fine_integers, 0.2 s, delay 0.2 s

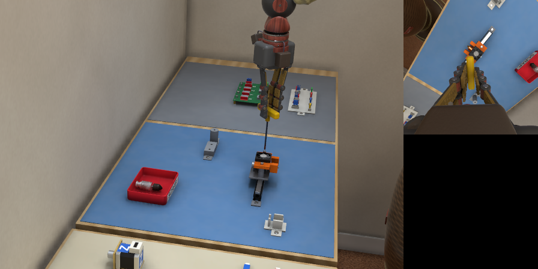R 518 212 196, -1 2 -100, 57 82 1, 14. Camera 54 1682 844, 36 -83 -43, -91 -42 4
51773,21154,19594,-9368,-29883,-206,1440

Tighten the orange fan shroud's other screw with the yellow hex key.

51682,21164,18834,-9370,-29882,-205,33
